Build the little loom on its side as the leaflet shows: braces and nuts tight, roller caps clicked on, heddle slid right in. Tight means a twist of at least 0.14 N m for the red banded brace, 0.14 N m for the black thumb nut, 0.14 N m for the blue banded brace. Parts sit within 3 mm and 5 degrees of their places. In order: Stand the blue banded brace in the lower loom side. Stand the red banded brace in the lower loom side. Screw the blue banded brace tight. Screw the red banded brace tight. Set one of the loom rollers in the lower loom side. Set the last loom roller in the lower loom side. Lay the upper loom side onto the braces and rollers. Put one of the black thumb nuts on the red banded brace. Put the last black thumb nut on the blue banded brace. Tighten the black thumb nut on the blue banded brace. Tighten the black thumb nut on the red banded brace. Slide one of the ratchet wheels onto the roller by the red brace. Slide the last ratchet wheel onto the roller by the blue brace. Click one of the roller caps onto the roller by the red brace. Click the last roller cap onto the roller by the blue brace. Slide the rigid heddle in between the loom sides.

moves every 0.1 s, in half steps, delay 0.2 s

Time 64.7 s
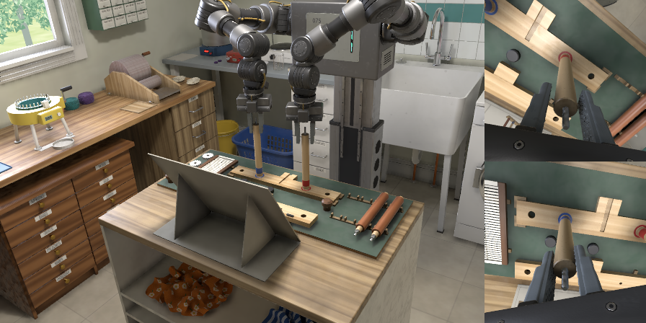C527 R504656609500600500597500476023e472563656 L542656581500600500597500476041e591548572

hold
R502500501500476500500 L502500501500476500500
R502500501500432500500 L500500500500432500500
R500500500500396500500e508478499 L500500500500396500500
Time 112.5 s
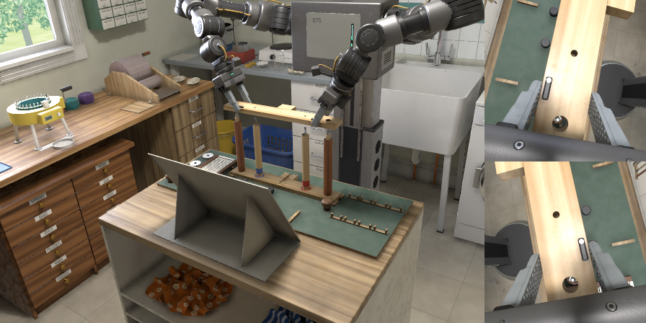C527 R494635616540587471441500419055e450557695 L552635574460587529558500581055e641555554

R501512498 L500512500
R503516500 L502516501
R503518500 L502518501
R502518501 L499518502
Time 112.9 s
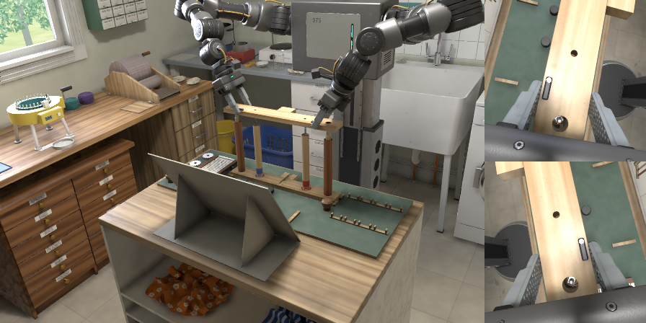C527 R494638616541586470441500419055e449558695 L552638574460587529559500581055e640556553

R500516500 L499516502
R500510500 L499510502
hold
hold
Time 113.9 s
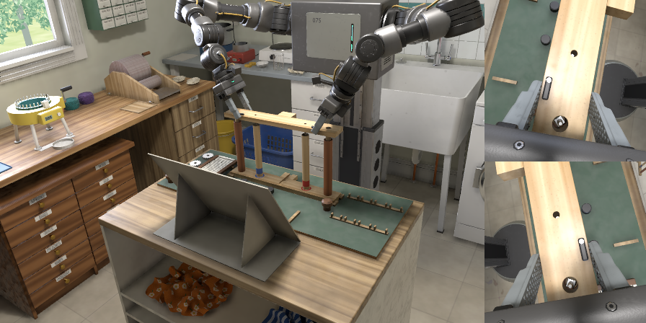C527 R494642616541586470441500419055e449561694 L552642574460587529559500581055e640559553

R501512498 L499512502
R503512500 L499510502
R502510501 L499510502
R502508501 L499508502
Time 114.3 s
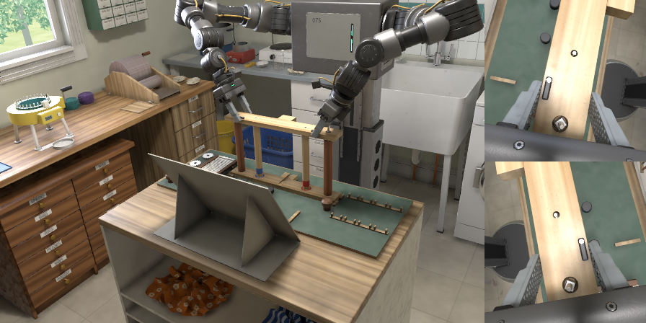C527 R494645616541586470441500419055e449563693 L552645574460587529559500581055e639561552

R502506501 L499506502
hold
hold
hold
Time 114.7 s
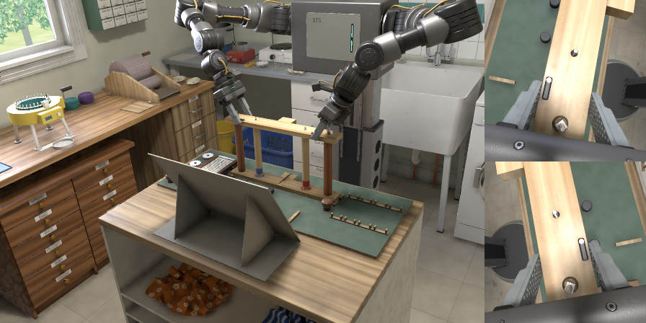C527 R494647616541586470441500419055e448564693 L552647574460587529559500581055e639563552

R501504498501500498522 L499500502500500497522
hold
hold
L500502500500500500500
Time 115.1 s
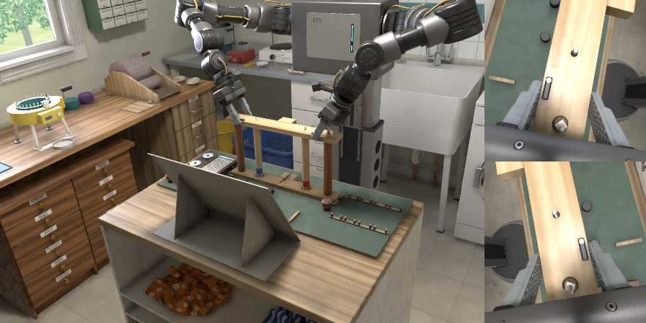C527 R494647616541586470441500419062e448564693 L552647574460587529559500581055e639563552

hold
L502500501
R499492504 L503492500
R495482506 L507480497
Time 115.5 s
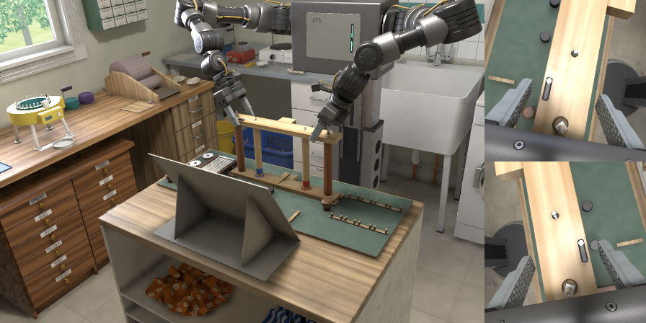C527 R494647616541586471441500419077e448565693 L552647574460587529559500581077e638563552

R487462508e503470517 L514462491
R478442506500498500500 L522444486500498500500
R467438494500492500466 L531446481500490500500
R456452468500484500500 L539464477500480500500
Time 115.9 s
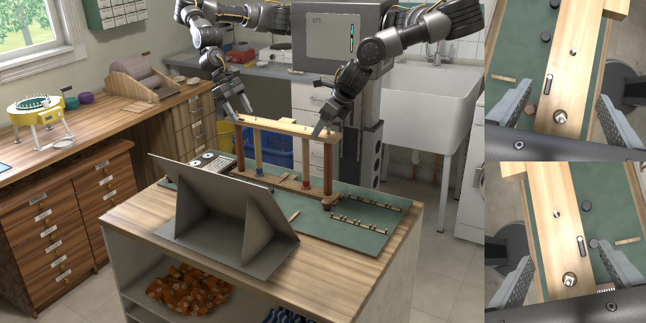C527 R493643617541586471441500419077e448562695 L553642573460587529559500581077e640561552

R451480445500476500500 L547492470502472501500e565500505
R452506430500470500500 L549514464500464503500e571512504
R459534434500466500500 L553526461500460503500
R473554446500466500500 L555530465502458501500
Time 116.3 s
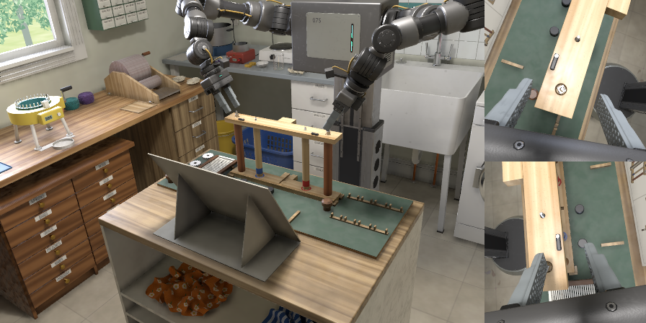C527 R484635610545586475451500413043e451556692 L561637568456587523546500589077e651557554

R490578463497466500500 L557528469502460501500
R504596478497466500500 L555526471499460502500
R513610489499466502500 L555526468499460502500
R516616492500466500500 L556528467500458500500
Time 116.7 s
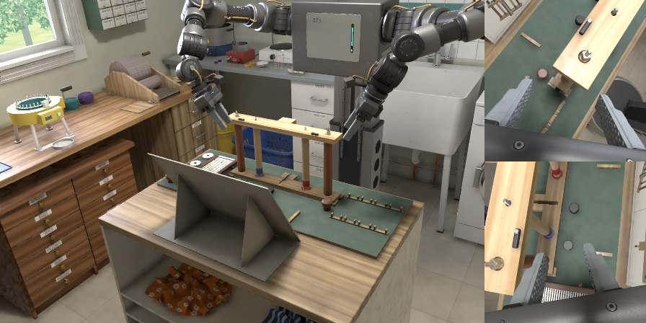C527 R480647600550586486473500404043e458561674 L572642561450586510520500598077e665563555

R517618493500466500500 L557528465502458501500
R517618493500466500500 L557528465500460503500e550520519
R520608497497468500500 L556528467500460503500e550526519
R524594508497470500500 L558526468499458502500e552534520
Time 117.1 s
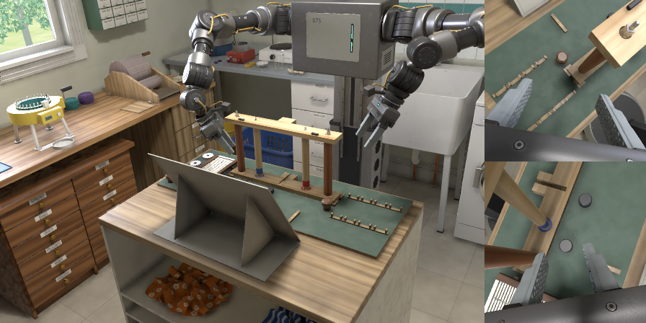C527 R483669598552586498497500400043e466575660 L583648555448585496492500600077e677568558

R519564511499476502500 L555526471500460500500e546540518
R511534508 L554526470500462500500e539528518
L546522474499468502500
L534516480499476502500
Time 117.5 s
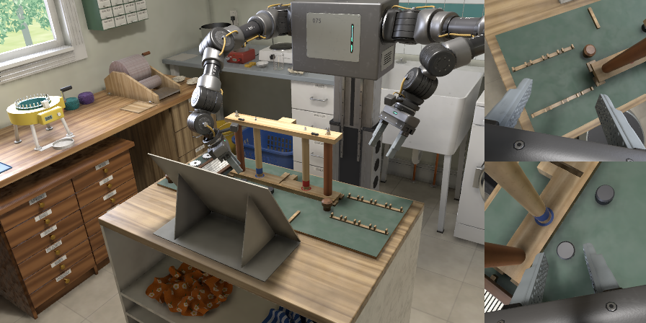C527 R487686599551586508516500401043e474589651 L594653548450585482465499594077e687575562

R499500502 L520508490500486500500
hold
hold
hold
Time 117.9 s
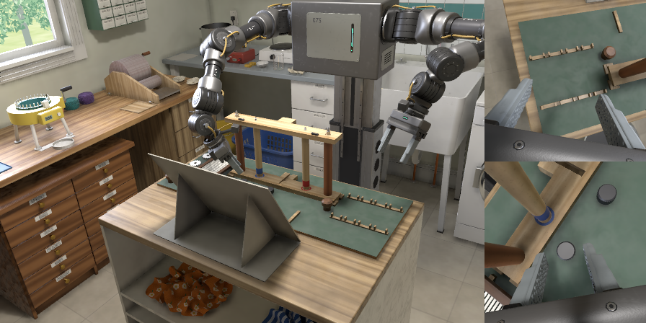C527 R487686599551586508516499401043e475589650 L600656545453584475452499588077e692577564

hold
R505522504
R511546505
R514558508
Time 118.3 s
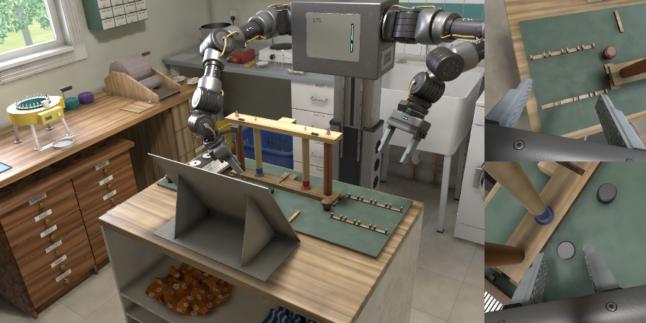C527 R487686599551586508516499401043e475589650 L600656545453585475452499587077e692577564

R512552504
R512548504
R510540503
R507524500
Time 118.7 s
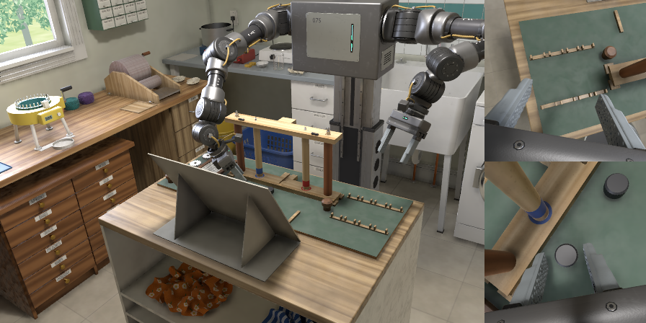C527 R489697600551586508516500401043e477596649 L600656545453585475452499588077e692577564

hold
hold
hold
R499498502500500500460
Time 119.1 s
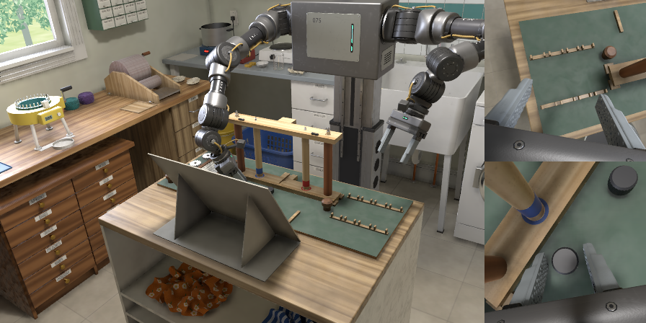C527 R490701601551586508516499401043e478601649 L600656545453585475452499588077e692577564

R499498502500500500460
R500500500500500500460
R500500500500500500469
hold
hold
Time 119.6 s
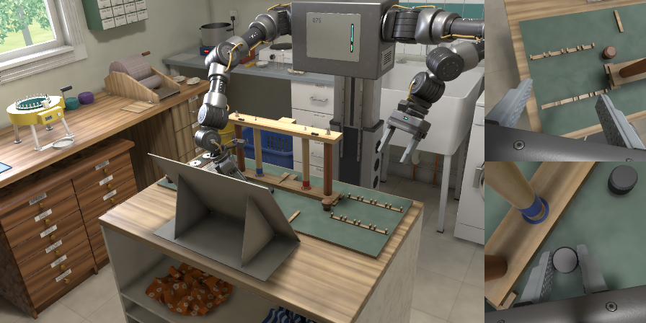C527 R490701601551586508516499401029e478601649 L600656545453585475452499588077e692577564

R497494500
R496482499
R494462495500502500500
R494438491500506500500
R501420481500514500500
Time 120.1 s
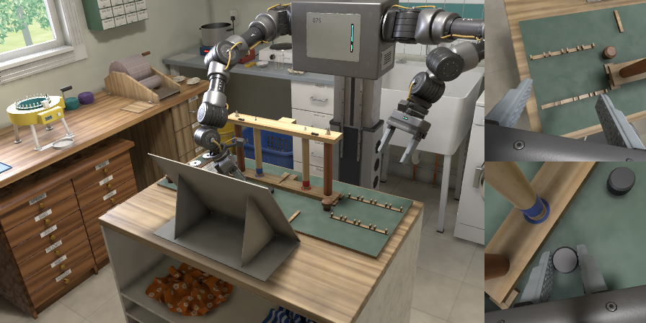C527 R490699600551586508516499401029e478600649 L600656545453585475452499588077e692577564

R512406469500524500500
R524402460501532498500
R530400452501536498500
R534400450500538500500
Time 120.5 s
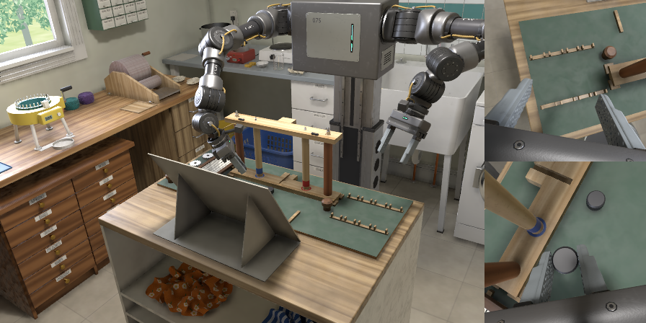C527 R491683596551586502504499400029e473588651 L600656545453585475452499588077e692577564

R535398449500540500500
R535396449500542500500
R534398450501540498500
R534400450498540499500
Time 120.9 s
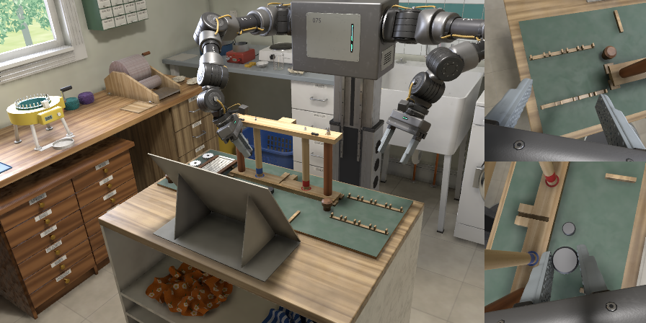C527 R497663586550586488478500403029e470576655 L600656545453585475452499588077e692577564

R535400449498540499500
R538406454500540500500
R546418464500540500500
R559438476500540500500
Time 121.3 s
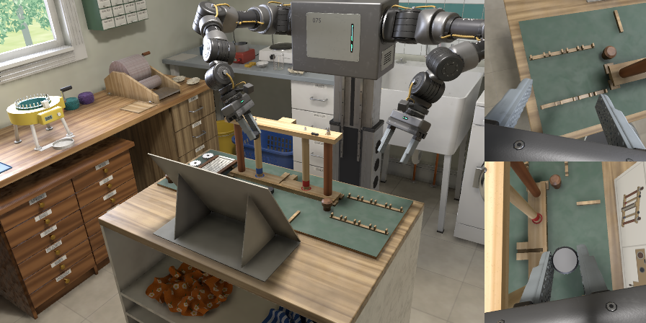C527 R504643576545586475452500412029e470567657 L600656545453585475452499588077e692577564

R572458493500540500500
R584478507500540500500
R595496519500542500500
R603508528500540497500
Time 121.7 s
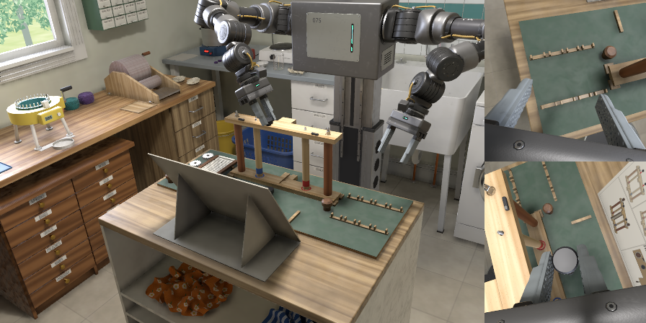C527 R516632572536586464430500429029e472561657 L600656545453585475452499588077e692577564

R605514532501540498500
R591520528500534500500
R568530522500526500500
R538528513500514500500
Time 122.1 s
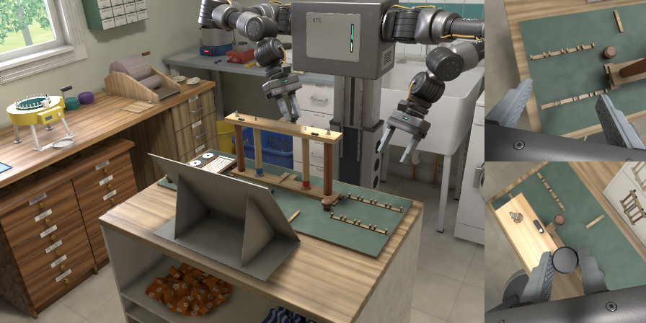C527 R536634578526586455413500451029e475561653 L600656545453585475452499588077e692577564

R515516506
R500506503500502500500
hold
hold
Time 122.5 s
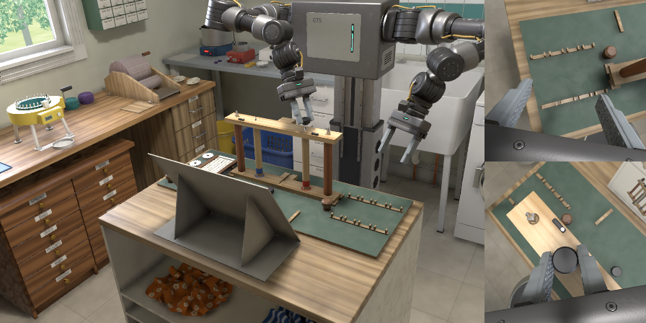C527 R543638580521586453409500459029e481562648 L600656545453585475452499588077e692577564

R501502498
R501508498
R500512500502500501500
R500512500
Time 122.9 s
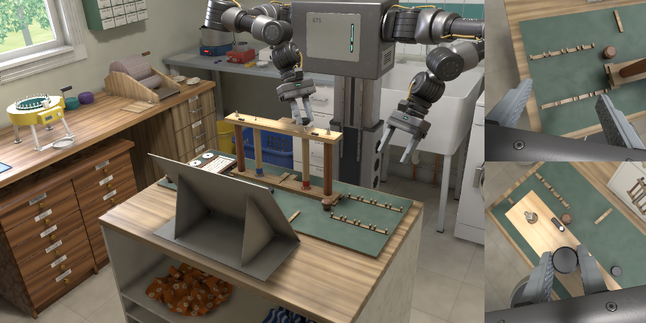C527 R543638580521586453409500459029e481563648 L600656545453585475452499588077e692577564

R500512500
R500512500
hold
hold
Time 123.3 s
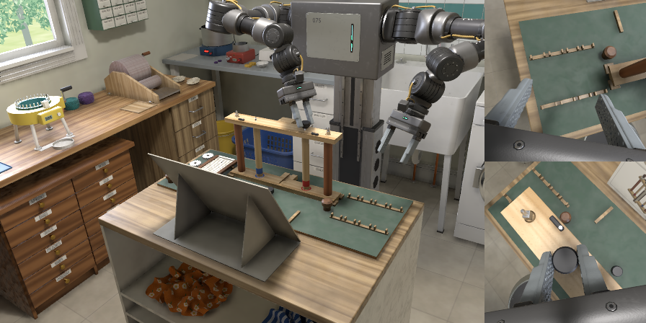C527 R543641580521586454409500459029e481564647 L600656545453585475452499588077e692577564

hold
R499502502
R499504502500500500515
hold
hold
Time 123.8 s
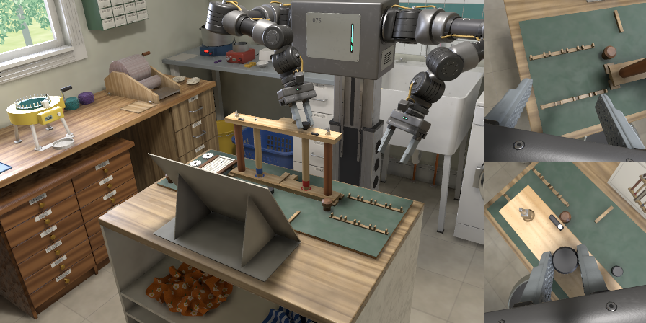C527 R543642580521586454409500459029e481565647 L600656545453585475452499588077e692577564

hold
R500498500
R500488503
R498474506
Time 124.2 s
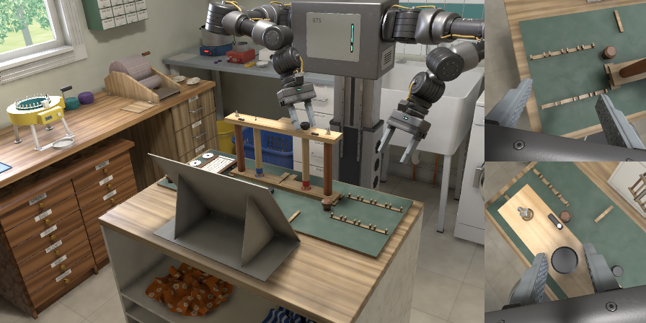C527 R543642580521586454409500459044e481565647 L600656545453585475452499588077e692577564

R490454507500498500500
R479444505500494500500
R459450488498486499500
R441470469500476497500
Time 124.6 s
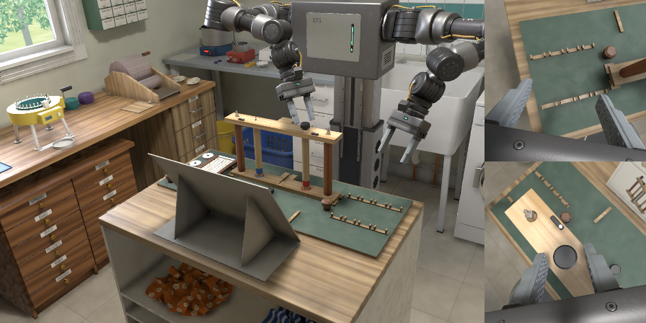C527 R542636581521586454409500458044e480562649 L600656545453585475452499588077e692577564

R426490456501468498500
R419508451500464500500
R423526459498464499500
R431542472498464499500
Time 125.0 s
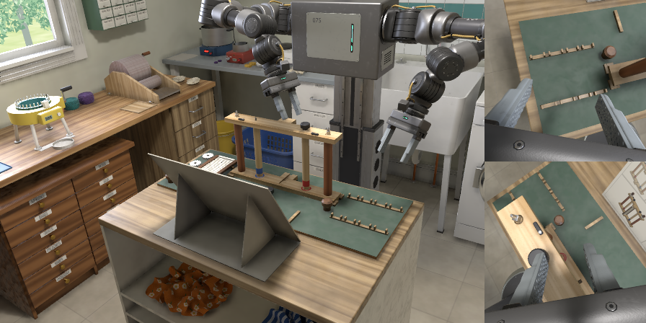C527 R530631575529586458418501443044e475560654 L600656545453585475452500588077e692577564

R438562490498462499500
R443576503498462499500
R446590513498462499500
R450596518500462500500
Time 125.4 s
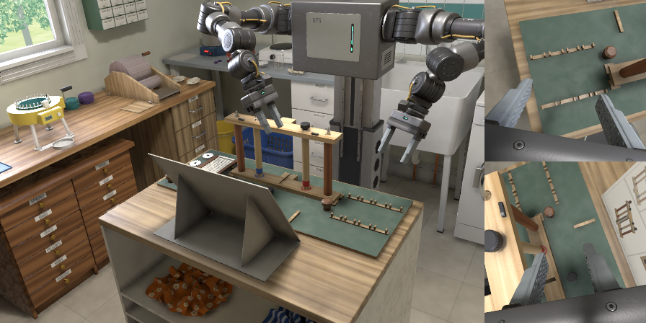C527 R517640570540585466434501424044e473566654 L600656545453585475452499588077e692577564

R456598523500462500500
R467598525500462500500
R481600530498464499500
R494598533497464500500
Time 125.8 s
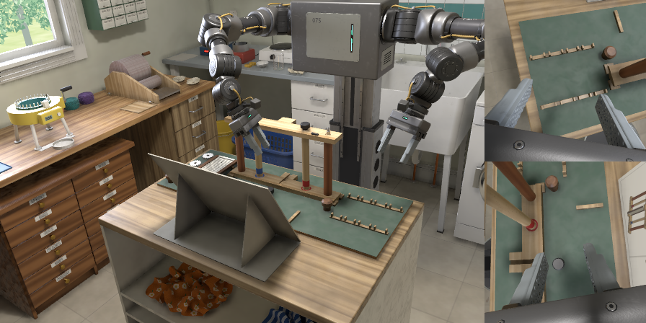C527 R507659574548585478456501410044e474576652 L600656545453585475452499588077e692577564

R506594536497466500500
R515588538500466500500
R515568531500476500500
R512542518500484500500
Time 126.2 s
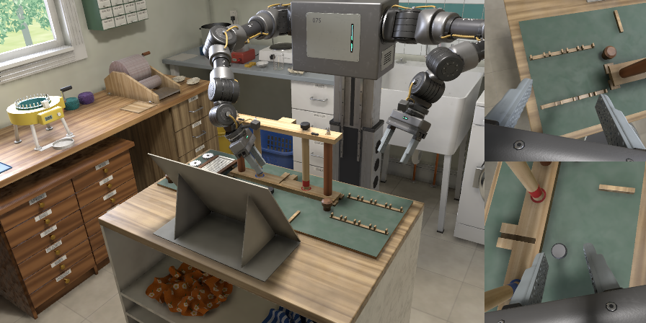C527 R507678580552585489479500402044e477587648 L600656545453585475452499588077e692577564

R506520509
hold
hold
hold
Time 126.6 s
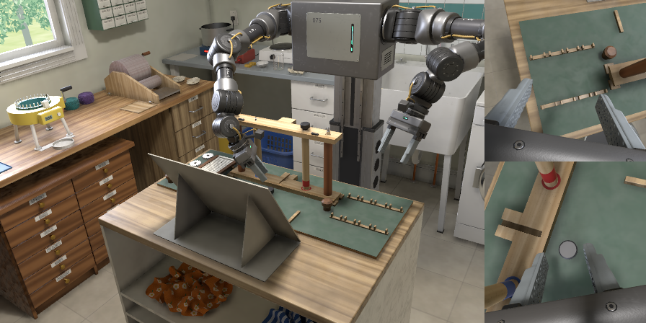C527 R509686584553585494489500401044e480593646 L600656545453585475452499588077e692577564

hold
hold
R501498498
hold
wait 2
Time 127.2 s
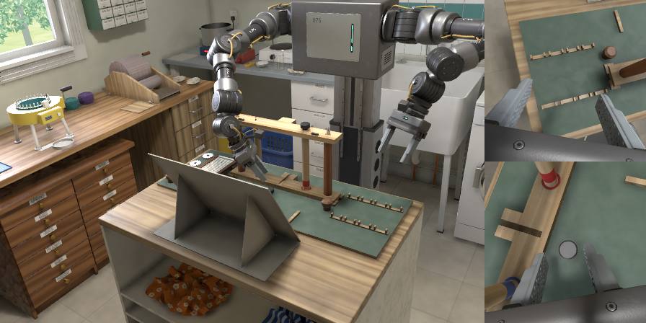C527 R509686583553585494489500401044e480593646 L600656545453585475452499588077e692577564

R504524501500498500500
R512546501
R517560500
R514554498499500502500
R513548499
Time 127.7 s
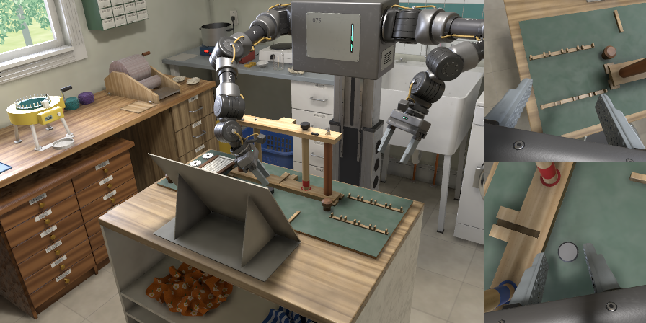C527 R510691584553584495490500401044e482596645 L600656545453585475452499588077e692577564

R510540500
R506526499
R503510500
hold
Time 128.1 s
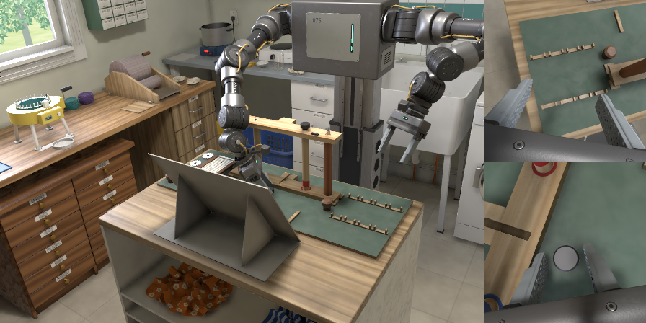C527 R513700583553585495490500400044e487604644 L600656545453585475452499588077e692577564

hold
hold
R499500502500500500460
R499500502500500500460
R500500500500500500460
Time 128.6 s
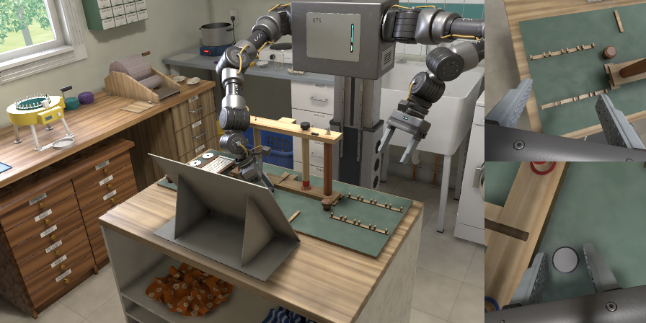C527 R513701583553585495490500401044e487605644 L600656545453585475452499588077e692577564

R500500500500500500469
R500498500
R496486502
R492470501
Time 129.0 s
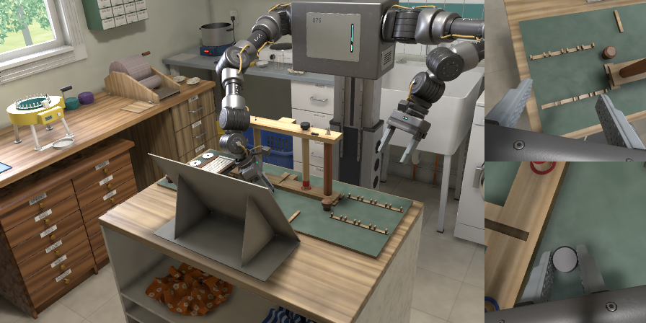C527 R513701583553585495490500400028e487605644 L600656545453585475452499588077e692577564

R484444495500504500500
R480424490500510500500
R475404480500520500500
R474396474501528498500
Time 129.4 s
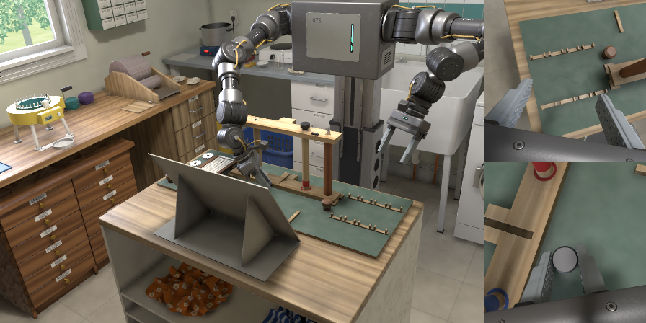C527 R510693582552585493488500401028e484600644 L600656545453585475452499588077e692577564

R473388473501536498500
R474388478500540500500
R474386491500540500500
R474386506500540500500
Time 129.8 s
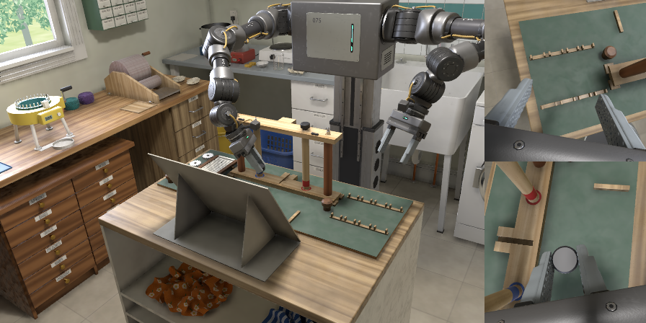C527 R505673578550585483468500405028e476587649 L600656545453585475452499588077e692577564

R473388520498540499500
R476388530498540499500
R481396540501540498500
R488408548501540498500
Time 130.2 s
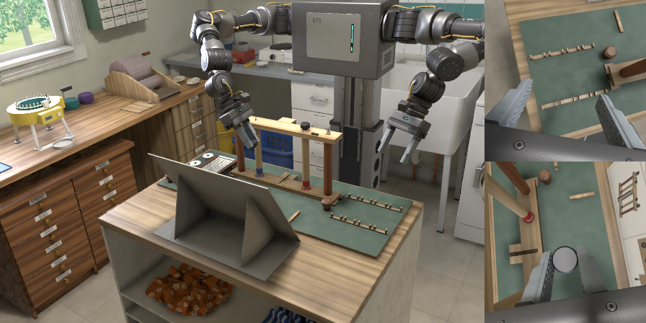C527 R500651579543585469443499418028e466574660 L600656545453585475452499588077e692577564

R500432562500540500500
R511456574500540500500
R523484588500540500500
R529504593501538498500
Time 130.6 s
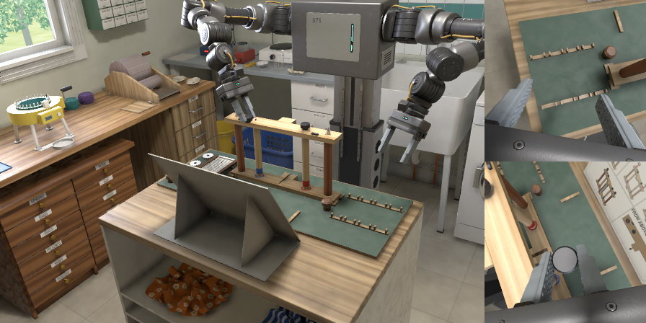C527 R499634589533585458423499436028e457564675 L600656545453585475452499588077e692577564

R529524580501530498500e483504537
R522534555501520498500e493506517
R513528527e496508505
R504512508
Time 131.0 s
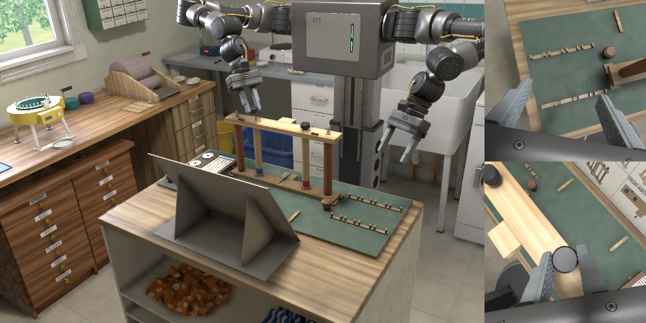C527 R503636606523584452410500456028e451563687 L600656545453585475452499588077e692577564

R500502500500500500500
hold
hold
hold
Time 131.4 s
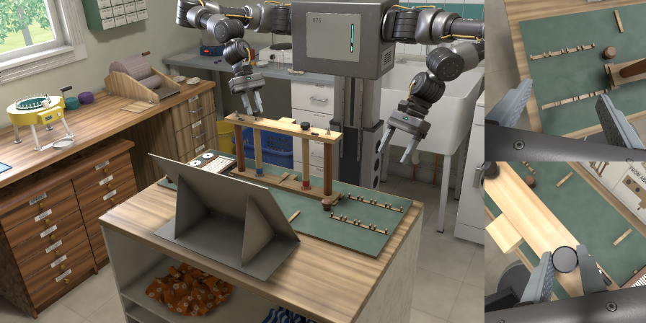C527 R504638608522585451409500459028e451564687 L600656545453585475452499588077e692577564

R502504501
R502512501
R500516500
R499516502
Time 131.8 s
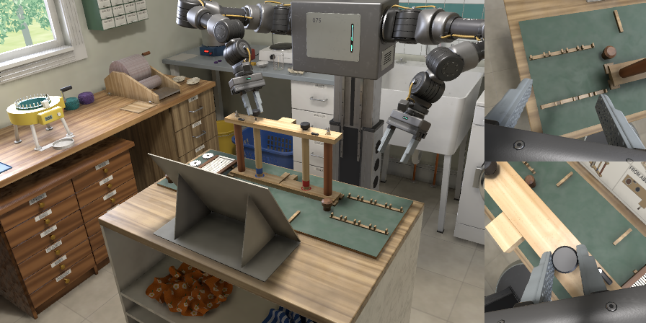C527 R504639608522585451409500459028e450564687 L600656545453585475452499588077e692577564

R499510502
hold
hold
hold
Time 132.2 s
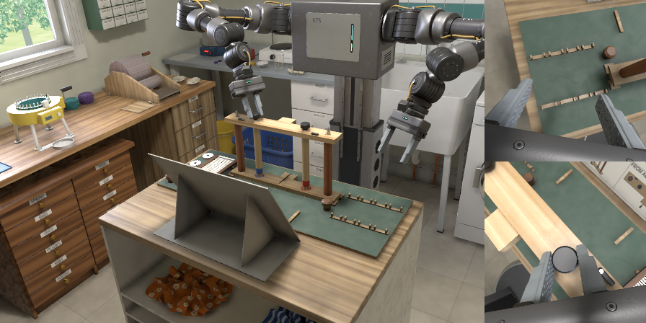C527 R504642608522584451409500459028e450567687 L600656545453585475452499588077e692577564

R500502500
R500504500500500500516
hold
hold
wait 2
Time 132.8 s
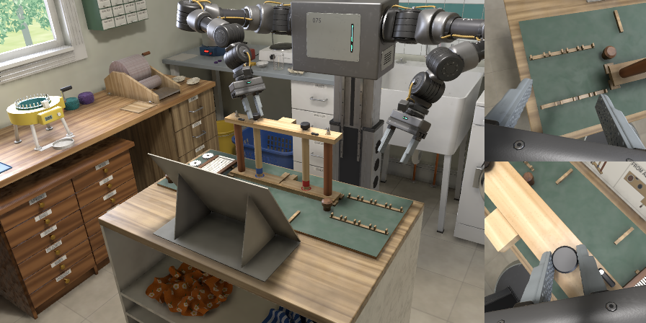C527 R504642608522585451409500459030e450567687 L600656545453585475452499588077e692577564

hold
R499498502 L499498502500498500478
R499486504 L490494507501498498500
R497470508502500501512 L474486516504496495500
R493452513504502501500 L449472530507492490500
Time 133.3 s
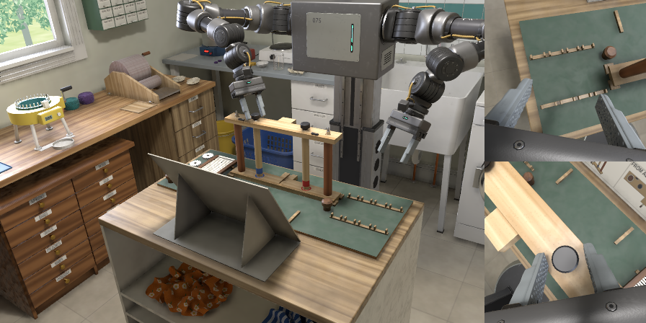C527 R504642608522585451409500459044e450567687 L600656545453585474451499587075e692577564

R492446514509504501500 L430460543512488487500
R493460510516508505500 L415452552515488483500e350414458
R495480504526512509500 L410450556514486481500
R500498497533516509500 L411450554515486479500
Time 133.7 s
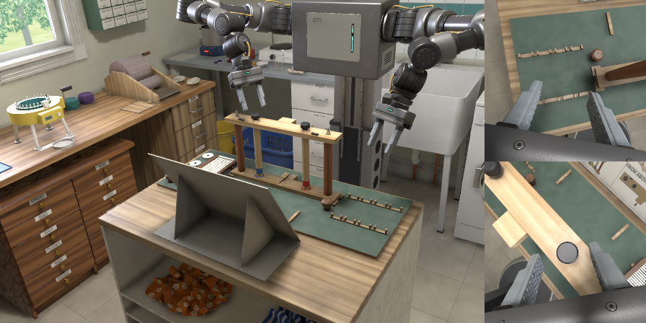C527 R503633610520587454408500460056e451561689 L590650551460589477446497584055e678570558

R504506495536518511500 L413450553517486480500
R505510494536518511500 L414452554516486482500
R504508495536518511500 L412452557516486482500e360436530
R502506497535516510500 L409464560517486480500
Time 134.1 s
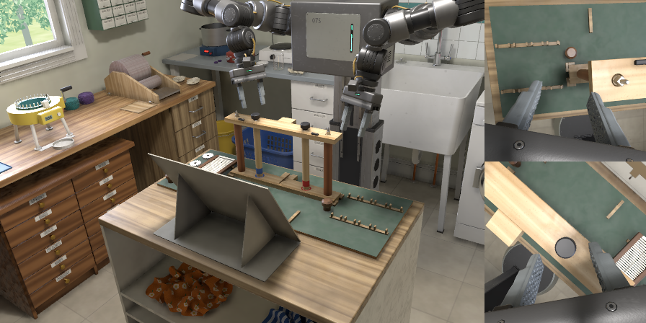C527 R503633610510596473404502471056e459552678 L572640562474595484438497578055e648554555

R501506498535516510500 L407474561517484480500
R501506498526512509500e556478449 L407490561518484478500
R501502498517508507500 L416500555517484480500
R503500500508504503500 L434504544513488485500
